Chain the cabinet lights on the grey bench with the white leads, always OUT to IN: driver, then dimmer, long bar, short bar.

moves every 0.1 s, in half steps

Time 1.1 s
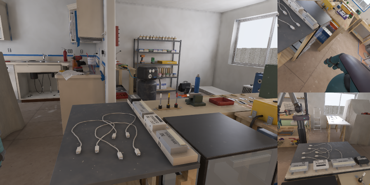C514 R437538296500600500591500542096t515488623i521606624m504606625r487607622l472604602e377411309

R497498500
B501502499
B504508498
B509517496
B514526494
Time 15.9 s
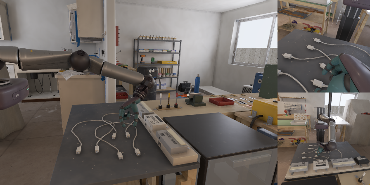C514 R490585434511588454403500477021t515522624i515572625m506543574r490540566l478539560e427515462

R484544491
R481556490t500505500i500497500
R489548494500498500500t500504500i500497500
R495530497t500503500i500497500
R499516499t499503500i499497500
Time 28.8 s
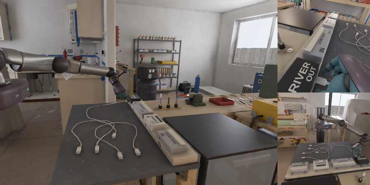C514 R482586537546588511523500403022t515521624i515572625m507543572r490541563l479539557e384525500

R494482487500502500500r500500502
R492468473500506500500r500500502
R488456441501520499500l501500501
R485454411501536499500
R486458382502554496500
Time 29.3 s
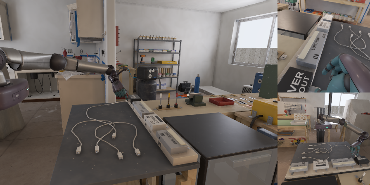C514 R480580530547588507514500401022t515521624i515573625m507543574r490541566l479539559e378521503

R485464363500568494500
R488474351499576496500
R489482346499580496500
R492488344497580497500r500499500
R494494345496580496500
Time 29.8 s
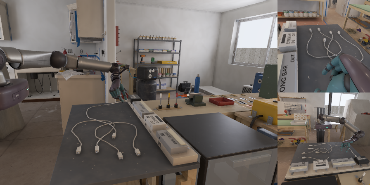C514 R478575500547586482464501407022t515521624i515573625m507543574r490541566l479539559e381517502

R494496345496580496500
R495500344496580496500
R496504345497580497500
R498508344496578498500
R499514346496578498500
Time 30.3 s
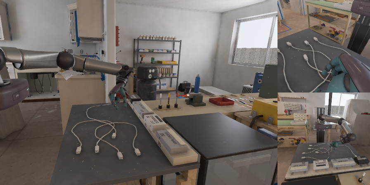C514 R477575467532584457419500441022t515521624i515573625m507543574r490540566l479539559e396518495

R499518346496578498500
R499524351496576498500
R500530361496572498500
R500538385496562498500
R499542415497550500500
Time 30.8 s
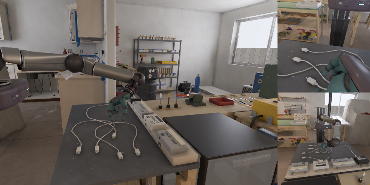C514 R476581437506583444401500490022t515521624i515573625m507543574r490540566l479539559e415520479

R499532450499530501500
R499518477
R499504493500504500500
hold
hold
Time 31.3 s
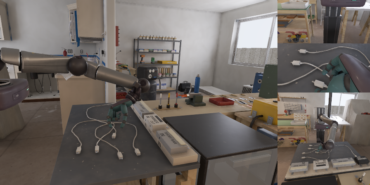C514 R476585431498582443400500504022t515521624i515573625m507543574r490540566l479539559e421523472

hold
hold
R489524497t500505500i500495500
R482546495499500499500
R482556495t500505500i500495500
R489546497t500504500i500495500
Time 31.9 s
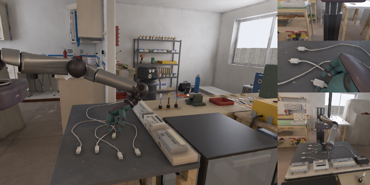C514 R474591431498582442400500504014t515526624i515567625m507543574r490540566l479539559e419526473

R495530497t500504500i500495500
R497518497t500504500i501495500
R499508499t500504500i501494500
R499504499t500504500i501495500
Rt499504500i500495500
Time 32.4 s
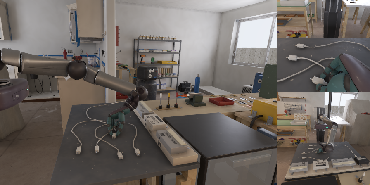C514 R473595431498582442400500504004t516532624i516560626m507543574r490540566l479539559e420528472

Rt499504500i500494500
Rt500503499i500495499
Rt501510496i502489495m500500498r500501498l500500498
Rt502517493i503483492m500500497r500500497
Rt502519494i503483493m500500497r500500497l501500497
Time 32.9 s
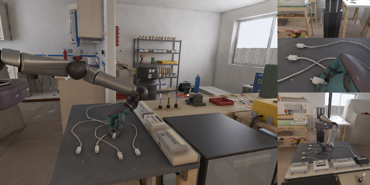C514 R474595431498582442400500504002t515533624i516557625m507543571r490540564l479539558e420528472

Rt502518494m500500497r500500497
Rm500500497r500500497l501501498
Rm500500497r500500497l500500498
Rm500500497r500500497l500500498
R499492499
R499480499500496500500m500500497r500501497l500501498
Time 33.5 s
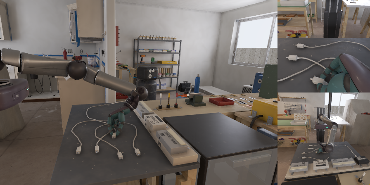C514 R474595431498582442400500504002t515534624i516557625m507544567r490540559l479540554e420528472

R501468501500484500500
R502458506500470500500
R508454512500454500500m500501498r499501499l500501499
R513454518500438500500
R519460521500428500500
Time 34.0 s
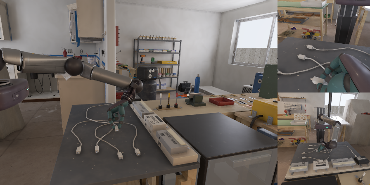C514 R476587433514582444403500476002t515534624i516557625m507545563r490541557l478541552e412524481

R524466527500422500500r500502499l500501499
R530472527500422500500
R532478530500422500500
R534486529497422500500
R537490529499422499500
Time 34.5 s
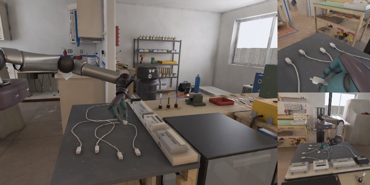C514 R483582439539582458427500432002t515534624i516557625m507545563r490543556l478542551e396523494

R537496526499422499500
R538500525499422499500
R538504525499420499500
R540508524499420499500
R540512521500424500500
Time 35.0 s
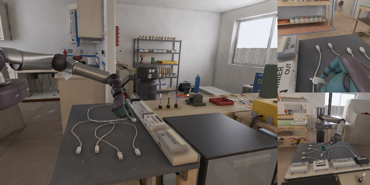C514 R493583447557582488480500402002t515534624i516557625m507545563r490543556l478542551e384521501

R539516516500430500500
R533516510501440499500
R527514506501452499500
R517510501501466499500
R508504500
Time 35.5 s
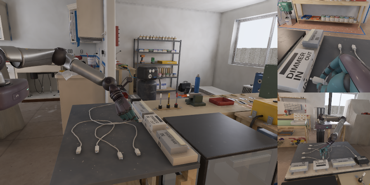C514 R499586450557582510517500402002t515534624i516557625m507545563r490543556l478542551e385513501

hold
hold
hold
R507500499500494500500
R514500501500488503500
R517500501500486503500
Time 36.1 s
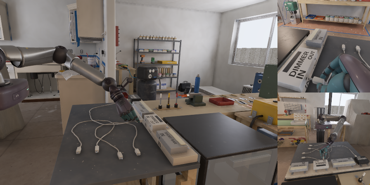C514 R500586450556582512521500402002t515534624i516557625m507545563r490543556l478542551e387511500

R515498502
R513500502
R510498502
R510498502
R510498502
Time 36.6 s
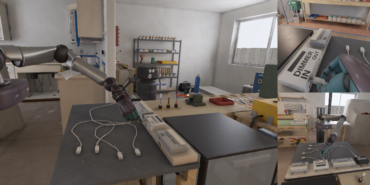C514 R503586451555582514525500403002t515534624i516557625m507545563r490543556l478542551e389509498

R510498502
R511500503
R512500505
R512500508
R512498508
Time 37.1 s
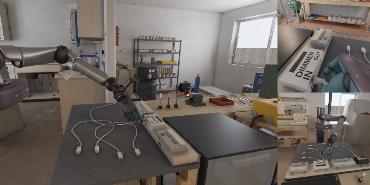C514 R504586452555583514525500403002t514535624i516558625m507545563r490543556l478542551e390510498

R512498508
hold
R508500506
R507500505
Rt505516495i503482493
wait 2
R501500501
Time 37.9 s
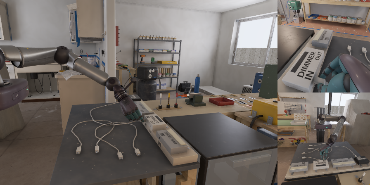C514 R505586452555583514525500403002t513535624i516558625m507545563r490543556l478542551e391511498

R497500497
R496500496
R496500496
R496500496
hold
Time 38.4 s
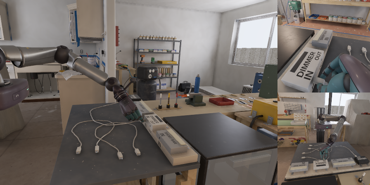C514 R505586452555582514526500403002t515534624i516557625m507545563r490543556l478542551e390510498

hold
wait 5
R496500496t502509497i501491497
Rt499500500i500500501
Rt500498500i500502500
Rt500496500i500504500
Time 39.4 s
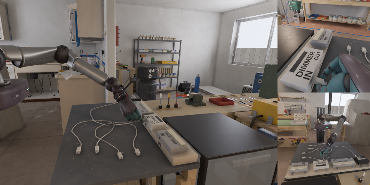C514 R504586452555582515525500403005t515532624i516559626m507545563r490543556l478542551e390510498

Rt500490500i499512499m500500502r500499502l500499501
Rt500488500i499514500m500497504r500497504l501498505
Rt500493500i500510500m500499507r500499505l500499503
Ri500504500m499500506r500499503l501499505
Rm499501506r500500502l500500503
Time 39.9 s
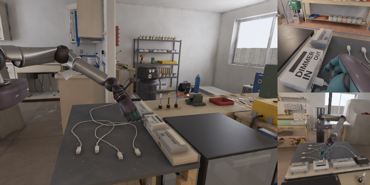C514 R504586451555582515525500403022t515521624i515573626m507543570r490541561l478540555e390510498

Rr500500502
R495488494500502500500r500500502l500500502
R488474489500506500500m500500501r500500502
R472458474500518500500m500500501r500500502
R452450457500536500500r500500502l501499501
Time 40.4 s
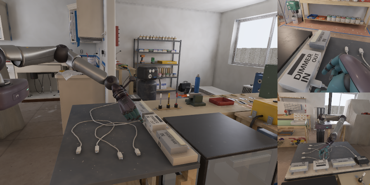C514 R503584451555582513524500403022t515521624i515573625m506543573r490541563l478540558e389509499

R436450440500556500500r500500502
R425460425500574500500
R420470416499584499500r500499501
R419482412499590499500
R419490409499592499500
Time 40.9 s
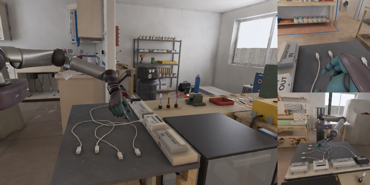C514 R488575435555582485474500403022t515521624i515573625m506543574r490540566l479539559e384516501

R420498407500594500500
R422504406500594500500
R422512406500594500500
R426522408500592500500
R430532412500588500500
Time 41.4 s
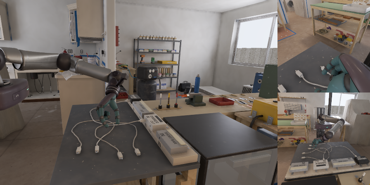C514 R471577415535582454420501440022t515521624i515573625m506543574r490540566l479539559e396520495

R442540426501578501500
R458546444501566501500
R474540464500546500500
R487526482500526500500
hold
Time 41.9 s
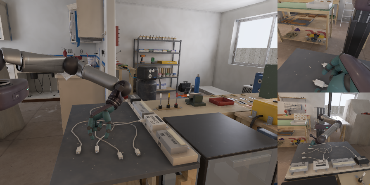C514 R462585404512582444402500479022t515521624i515573625m506543574r490540566l479539559e409524485

hold
R499500499
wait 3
R501500499
hold
hold
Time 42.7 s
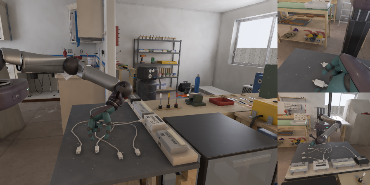C514 R462585404512582444402500480022t515521624i515573625m506543574r490540566l479539559e409524484

hold
hold
R489520494500502500500t500505500i500495500
R481542490
R481552490i500495500
R486546494t500504500i500494500
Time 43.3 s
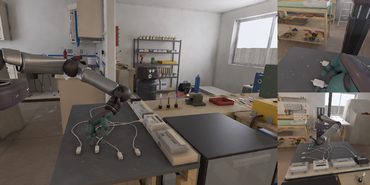C514 R460591403511582443402500481015t515526624i515568626m506543574r490540566l479539559e409527484

R495530497
R497518497t500504500i500494500
Rt499504500i500494500
R499504499i500494500
Rt500504500i501494500
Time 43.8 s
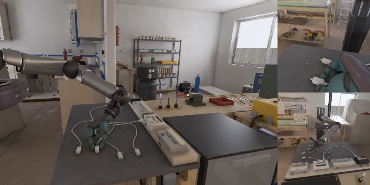C514 R460595403511582443402500481005t515531624i516559626m506543574r490540566l479539559e409529483

R499500499t500504500i501494500
Rt500501500i500497499
Rt501507498i501491497m500500499r500501499l500500499
Rt502515495i503485494m500500497r500500497l500500497
Rt502519493i503482492
